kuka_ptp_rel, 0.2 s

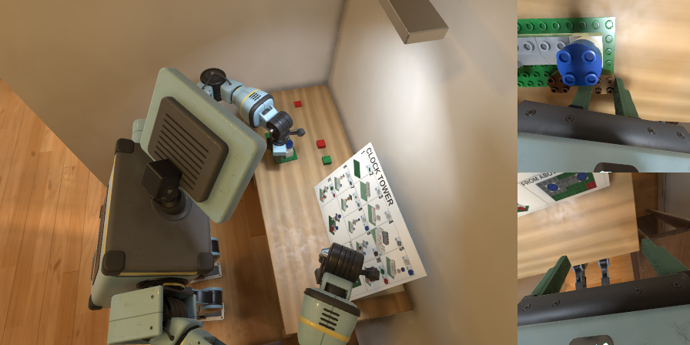R joints 135 43 -87 101 -75 101 -120, 500 -210 204, 0 0 -100, 0 -100 0, 110. L joints 105 64 -79 117 -96 91 -134, 451 316 29, 0 0 -100, -10 -99 0, 30. Torso joints 378. Base. Camera 315 -363 1116, 4 49 -87, 99 -13 -3

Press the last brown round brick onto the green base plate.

R: PTP_REL {A1 -0.02, A2 -0.09, A3 -0.02, A4 -0.13, A5 -0.02, A6 0.00, A7 -0.05}
L: PTP_REL {A1 -0.60, A2 -0.07, A3 -0.24, A4 -0.23, A5 -0.57, A6 -0.59, A7 -0.14}
L: GRIP(0.0)
